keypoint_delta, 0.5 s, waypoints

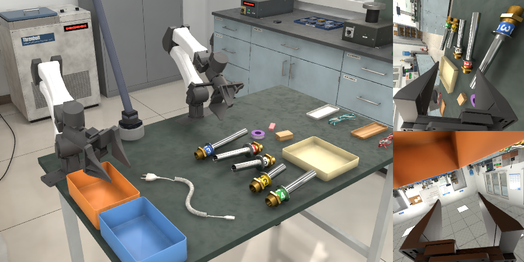R -228 646 1018, 80 23 -55, 58 -9 81, 75. L 92 623 1382, 39 48 -78, -31 87 38, 75. Camera 772, 0 45 89, 100 1 0

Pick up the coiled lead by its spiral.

L467506405534500524413545483
